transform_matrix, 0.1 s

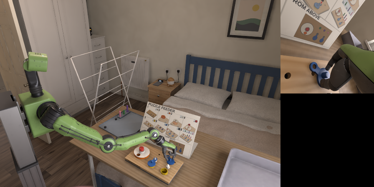R 635 -531 48, -13 -31 -94, 92 -40 0, 14, tips 15 26 124, 15 68 125, 6 43 74, -10 40 66. Base. Camera -107 -1172 995, 56 71 -44, 78 -62 -2
matrix: 0.373 0.918 -0.131 0.635 0.863 -0.396 -0.315 -0.531 -0.341 0.004 -0.940 0.048; gripper: 0.014; thumb: 0.015 0.026 0.124; index: 0.015 0.068 0.125; middle: 0.006 0.043 0.074; ring: -0.010 0.040 0.066
base: 0.000 0.000 0.000

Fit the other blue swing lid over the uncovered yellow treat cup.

matrix: 0.376 0.917 -0.133 0.635 0.862 -0.399 -0.314 -0.531 -0.341 0.003 -0.940 0.048; gripper: 0.007; thumb: 0.015 0.033 0.124; index: 0.016 0.060 0.125; ring: -0.010 0.040 0.065
base: 0.000 0.000 0.001
